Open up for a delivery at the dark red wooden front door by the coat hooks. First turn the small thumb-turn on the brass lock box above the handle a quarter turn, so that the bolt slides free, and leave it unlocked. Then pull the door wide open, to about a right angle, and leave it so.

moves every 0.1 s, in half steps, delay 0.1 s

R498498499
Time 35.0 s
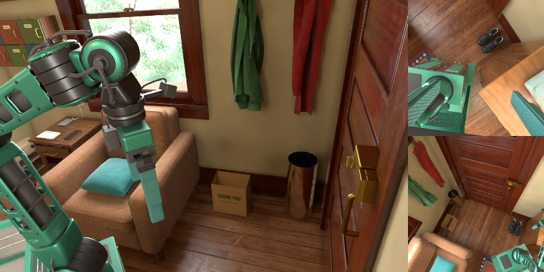C530 R464594362500600500544500410128e368560384

R500500500
R510502503501502498500
R526506510501506494500
R549512519501508491500
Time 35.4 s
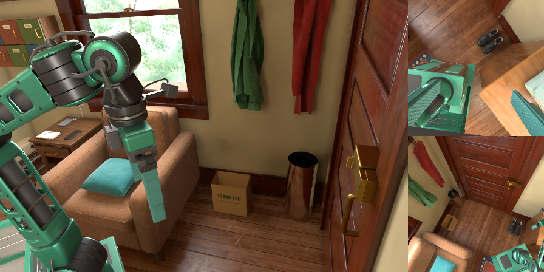C530 R465594362501600500543500410128e369560384

R568518525500512488500
R588522535500516484500
R601526542502520480500
R615532548501522478500
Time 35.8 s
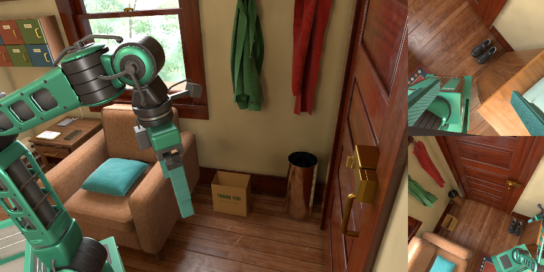C530 R481598369510600500534497406128e374559383

R624534553501524475500
R632538560500528472500e582494506
R634540563499530469500
R631542566497530468500
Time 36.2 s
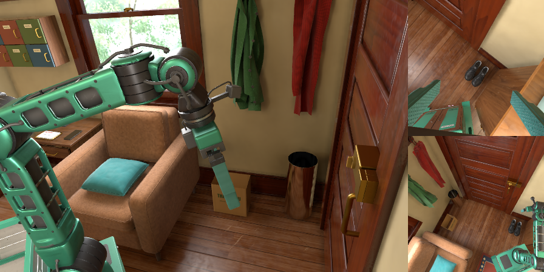C530 R508606380526597497515493401128e384557383

R629540565498532464500
R621538563496530463500
R611532564495530460500
R601530565495528460500
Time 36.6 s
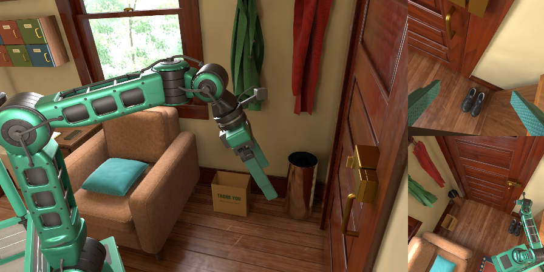C530 R534615394546588486490489401128e397557385

R585520565494526458500
R572514564492522458500
R558504563492520458500
R546498561492516458500e589522542
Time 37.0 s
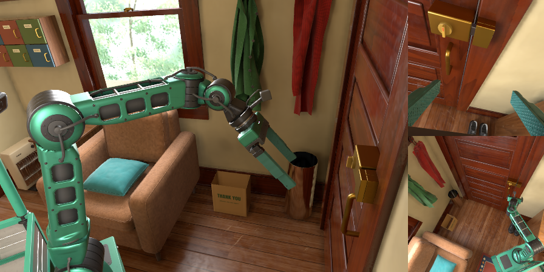C530 R552619407565571472470491405128e410559390

R532492560492512458500e585524540
R522486559492508461500e580526541
R514482556492506465500e574526545
R506480554493504468500e569528544
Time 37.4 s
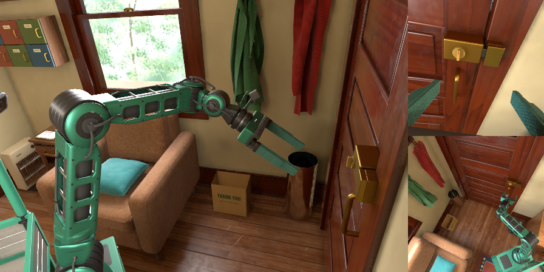C530 R559618420579549463460496408128e421561395

R500480548493500473500e562526540
R496480544493500475500e557526537
R495482536495500481500e552524534
R496486528497498485500e548522530
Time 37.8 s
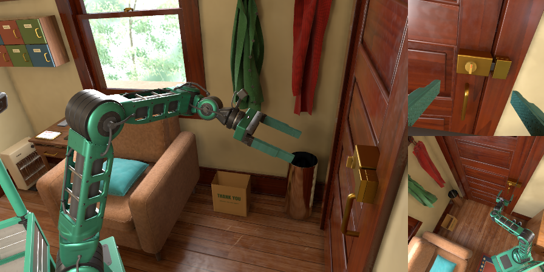C530 R559614430586532461459499409128e427564401

R495488516499498490500
R497494505499500495500
R497496501
hold
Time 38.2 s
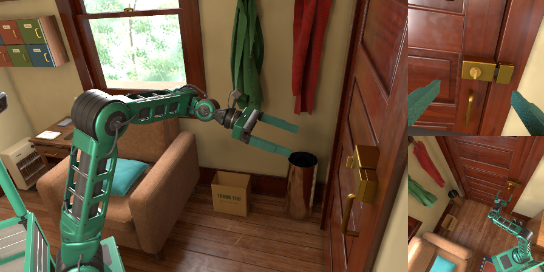C530 R559613433588526461459500409128e430565403

hold
hold
hold
hold
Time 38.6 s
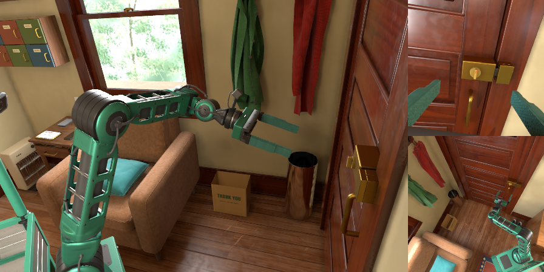C530 R559613433588526461459500409128e430565403

R495496497
hold
hold
hold
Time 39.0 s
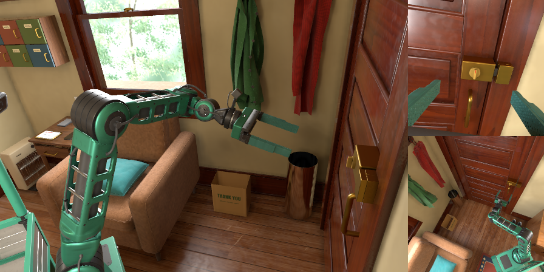C530 R558612433588526461459500409128e429565403

hold
R508504493499498497460
R519514488497498494460e532516521
R532522481496496491460e540520523
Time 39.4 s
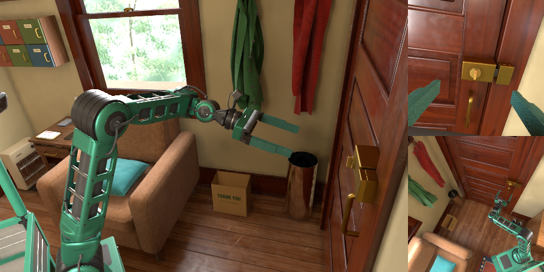C530 R560613432589525461460500408124e430565403

R539524481495496488460
R552528470495496485460
R561530470495494485460
R570528466493492484460
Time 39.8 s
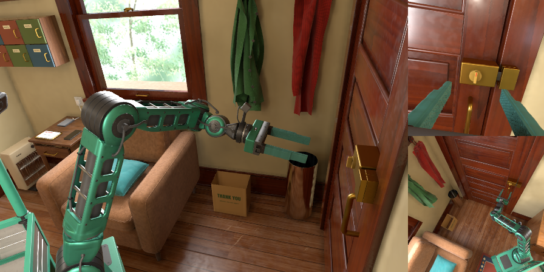C530 R569619428592515463462500407088e434567405

R573522466493494484460
R571514469495494485478
R565508475496496486500
R555502476499496490500
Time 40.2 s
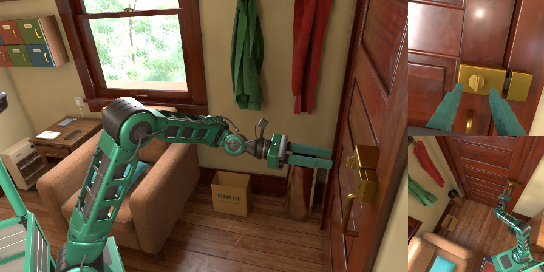C530 R585624421594504466466500406047e445572405

R544500484499498495500
R528494484
R517498494498498499500
R506496497
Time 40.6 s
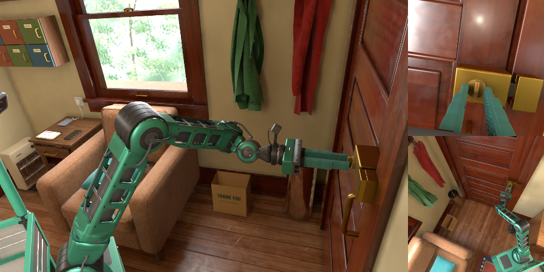C530 R594624418594500467467500406028e451576405

R504498498
hold
hold
R498496499500500500472
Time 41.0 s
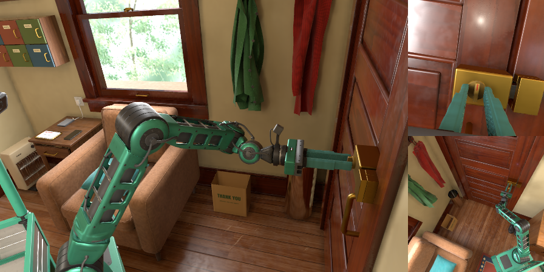C530 R595624418595500468468500405028e452576404

hold
hold
hold
hold
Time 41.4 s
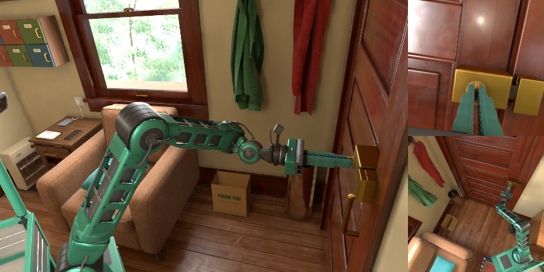C530 R595624417595500467467500405008e452576404

hold
hold
hold
R497498501532500488500
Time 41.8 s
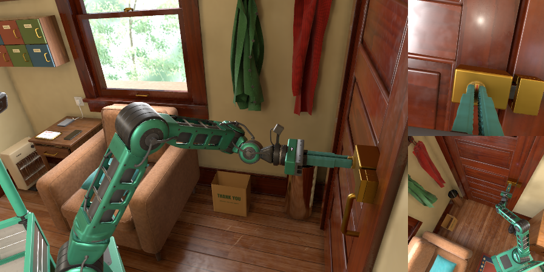C530 R595624417595500467467500405008e452576404

R497498501566500478500
R498498499591500470500
R498498499601500466500e541526493
R498498499609500463500e543526490
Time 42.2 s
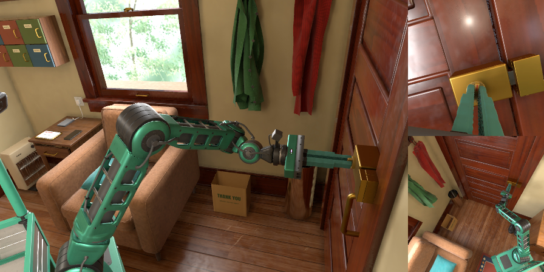C530 R595624417594500467471549418008e453576403

R498498499606500464500
R498498499607500462500
R498498499601500466500
R498498499574500476500
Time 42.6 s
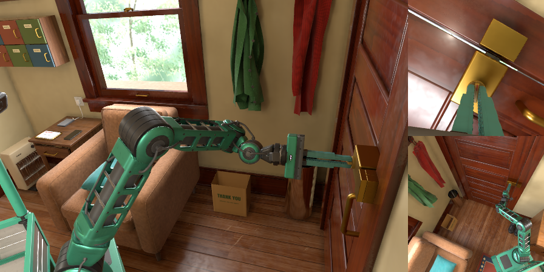C530 R595624418594500467492597477008e455577399

R498498499537500487524
R498498499515500495500
hold
hold
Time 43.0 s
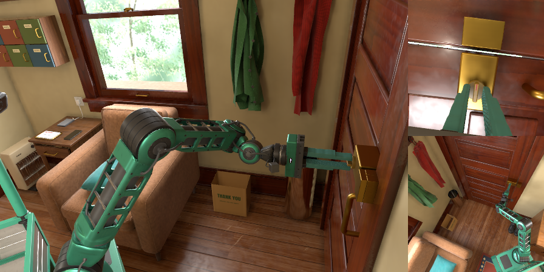C530 R595624418594500467501600503032e456577398

hold
hold
hold
R482502503500500500508
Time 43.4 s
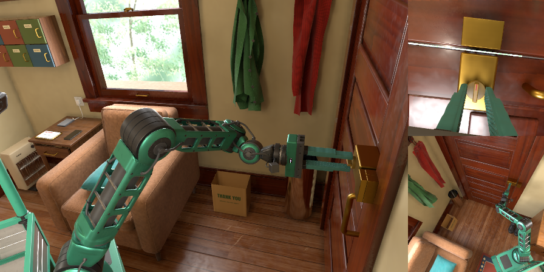C530 R595624418594500467501600503032e457577398

R467508509497500501518
R461524512481498510500
R467542509462498522500
R476552505444496533500
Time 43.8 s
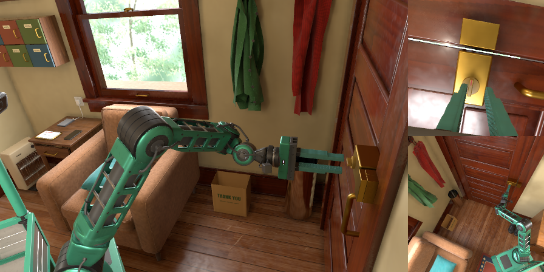C530 R589628419595502468496600494039e455577399

R487556502435494537500e528520511
R497556498431492536500e533522507
R501556498430490538500e532524509
R505558496429488540500e532524509
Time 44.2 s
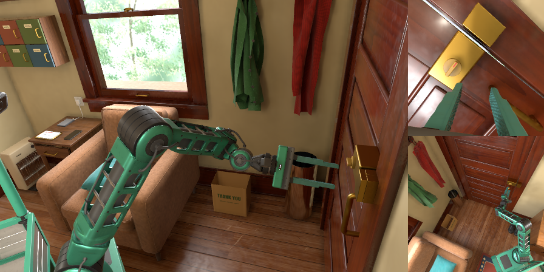C530 R588640420595511469474582449050e455577400

R507560495430484541500
R514566492430482541500
R519568490432480537500
R530574487437480533500
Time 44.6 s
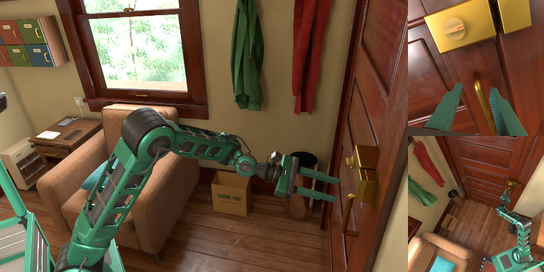C530 R590652419593522471464544418050e456578400

R540576486446480529500
R548566484463486520500
R548546481483494509500
R540526486496498502500
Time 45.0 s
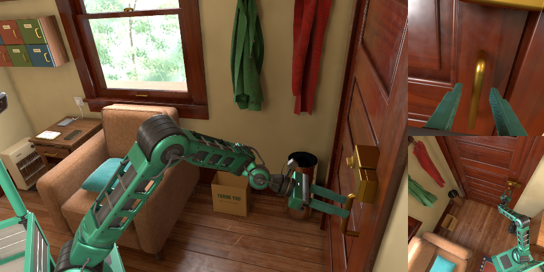C530 R600668416591530473471501404050e464584400

R530514487499500502460
R515504495500500500460
R504498498502500501460
R498496499
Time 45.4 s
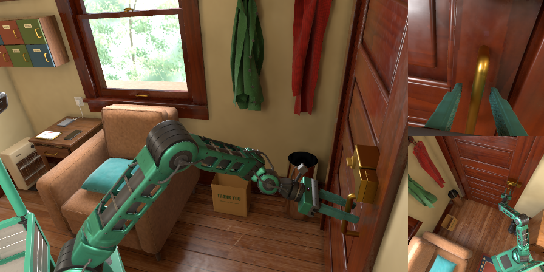C530 R605672414591531473471500404036e469588400

R498496499500500500479
hold
hold
hold
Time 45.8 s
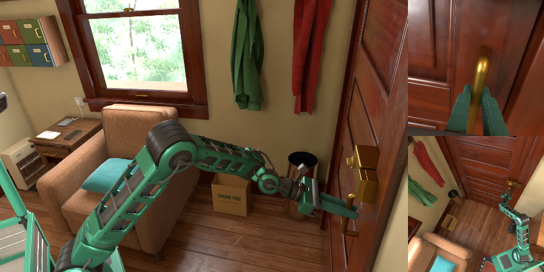C530 R605672414591532473471500404018e469588400

hold
R488496505
R476496509
R459496516500502500500e513516517
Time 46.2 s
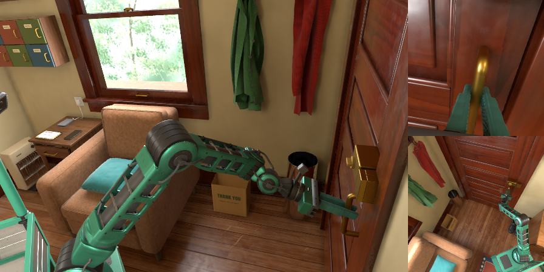C530 R604672414591532472471500404018e469588400

R449496521500502500500
R436496528500502500500
R427496534500502500500
R419498541
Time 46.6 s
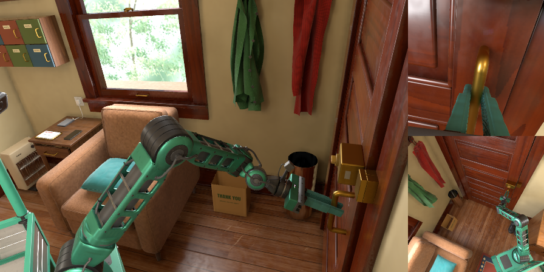C530 R594672419590531470469500405018e466586402

R410498548
R403498557499496502500
R400498562501494503500
R399498567501492503500e485500535
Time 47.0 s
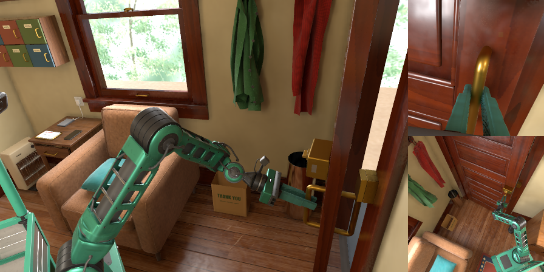C530 R575671429590531470468500405018e459582409

R403498569500492500500e484502539
R404498574500490500500e472502553
R408498576499488502500e458498561
R410498580499486502500e455498562
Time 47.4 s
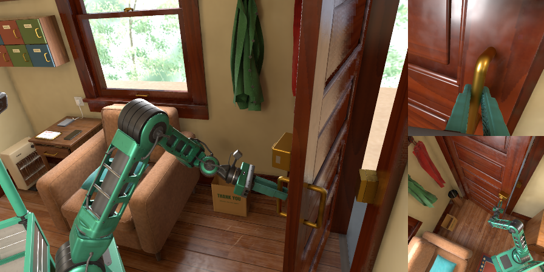C530 R556671443591532475473500404018e450578416

R410498584499486502500e452502563
R412498588499486502500e459506559
R415498592499486502500e458508557
R418498594499484502500e455510557
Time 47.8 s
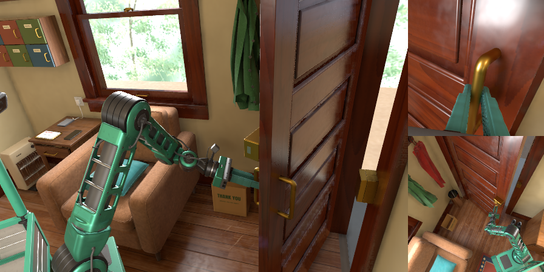C530 R538671459593532482481500402018e437576427

R422498596500484500500e458512557
R423498599500484500500e459516555
R425498602499484502500e462518554
R429498604499486502500e461522556
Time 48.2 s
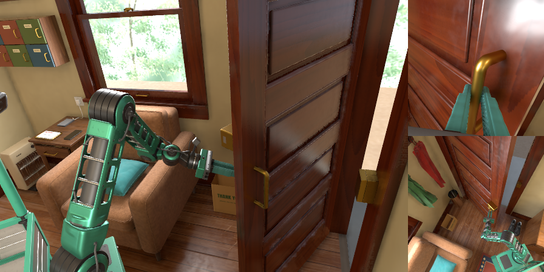C530 R522671477594532491490500401018e425575436

R433498604500484500500e464524555
R437498605498486499500e471528555
R440498604500486500500e468530555
R442498605500488500500e467534557
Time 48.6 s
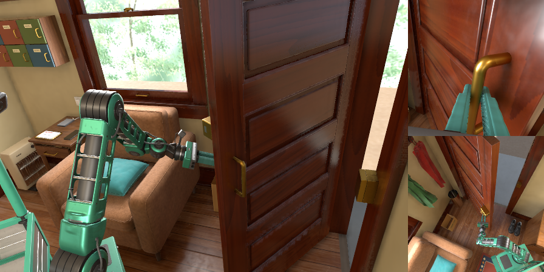C530 R508671498595532499498500400018e414578445

R444498609500488500500e460536558
R445498611498486499500e467540557
R450498612498486499500
R453498609498488499500
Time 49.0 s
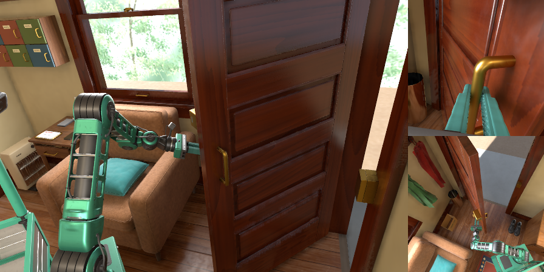C530 R498671517594533505505500400018e404583454

R455498610500490500500e472550557
R458498612500490500500e469556558
R460498613498488499500
R466498607499488497500
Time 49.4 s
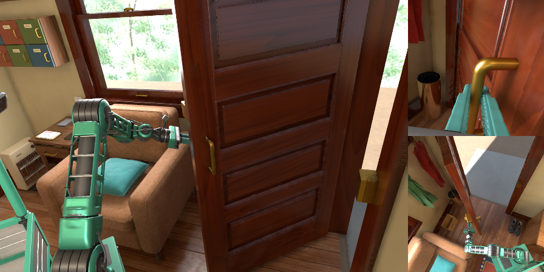C530 R488671543594533512513501401018e397591464

R469498602499488497500
R475498592500488500500
R479498580500490500500
R484498564498492499500
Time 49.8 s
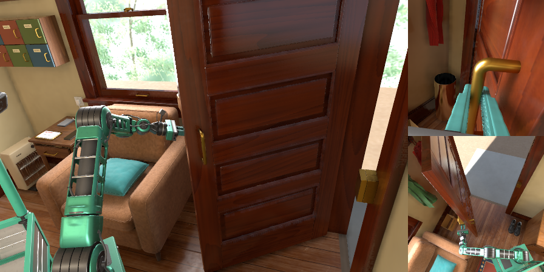C530 R483671564593532519520501402018e393601473

R486498552498492499500
R490498538
R492498526498496499520
R495498513498496499500
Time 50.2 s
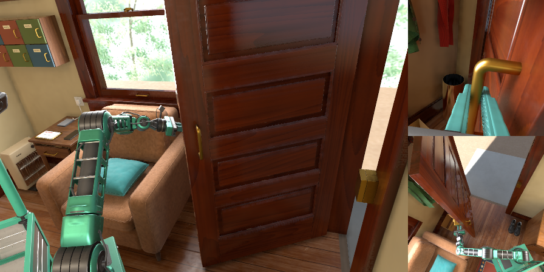C530 R481671574592531522523501403018e391608478

hold
hold
hold
hold
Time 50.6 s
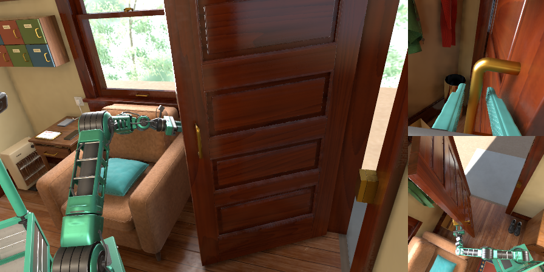C530 R480671576592531523524500403038e391609478

hold
hold
hold
R480496495
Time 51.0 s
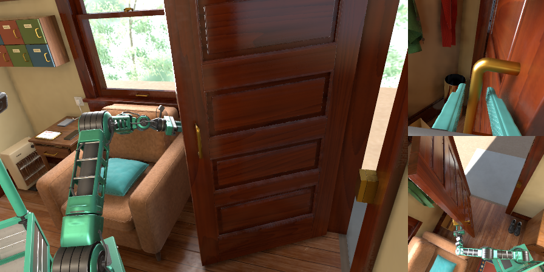C530 R480671576592531523525500403038e391608478

R458492489
R432488486500498500500
R416488482500496500500
R398486473500492500500
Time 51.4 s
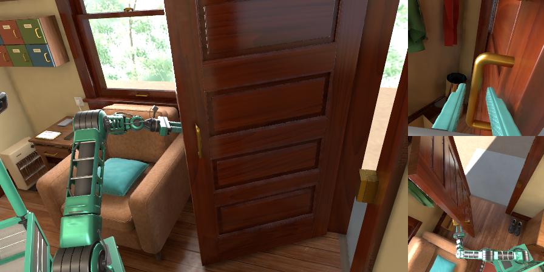C530 R471670574592531524526500403038e387606477

R392488463499488502500e455458462
R408488447501484503500e469440445
R435490433500482504506
R469490418498482503500
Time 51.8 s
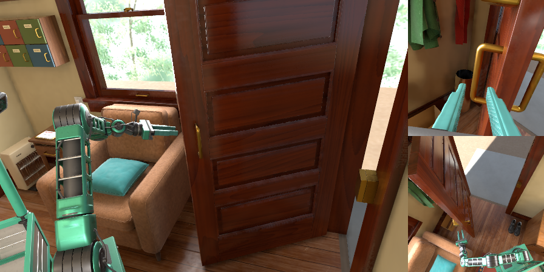C530 R451668565589532534535500406038e378596467

R493490408498482503511
R523492405498482503500
R547490402498482503512
R567492412499482502500
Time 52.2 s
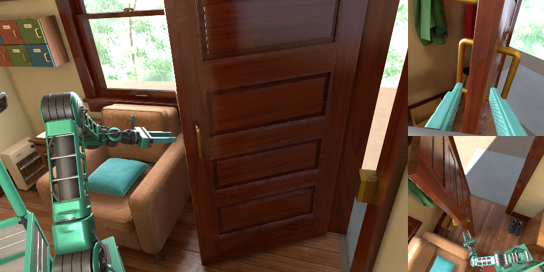C530 R452666546583534545548500412050e382579449

R581494424500482500500
R584500454501486498500
R578502480502488497500
R561508503
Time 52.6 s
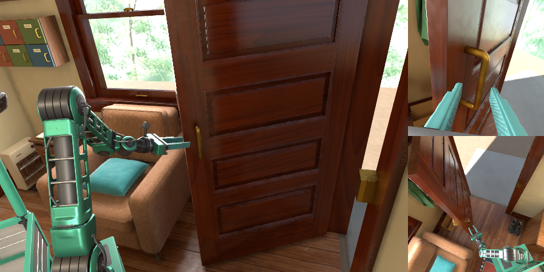C530 R468666533577533555558500419050e392569434

R542506511501496498500
R519506511
hold
R497498501
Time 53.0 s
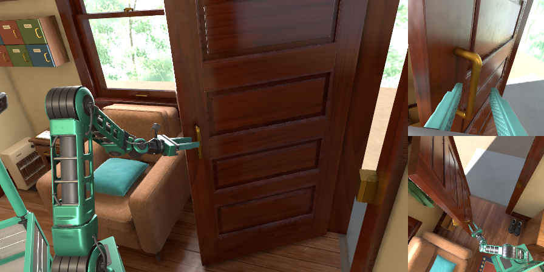C530 R476667535575532557560500420050e397570435

hold
hold
hold
R506504510
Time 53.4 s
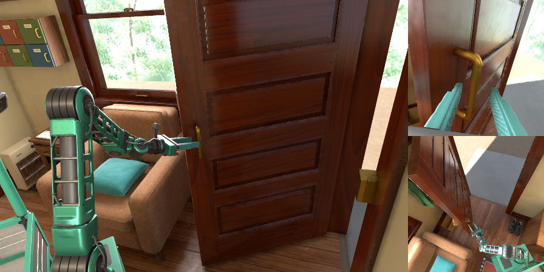C530 R476667535575532557560500420050e397570435

R516508521
R527514529
R530514531
R529512526
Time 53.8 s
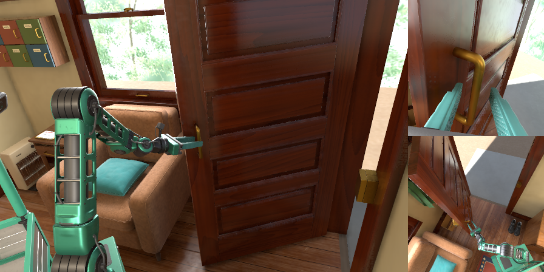C530 R480669539576532557560500420050e399572438

R522506517
R509502508
hold
R497498498
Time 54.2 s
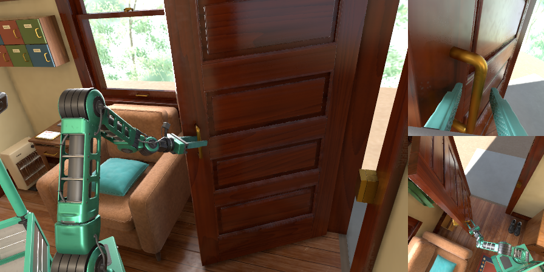C530 R485671543576532557560500420050e401574442

R498500499500500500460
R498500499500500500460
R498498499500500500460
R497498501500500500460
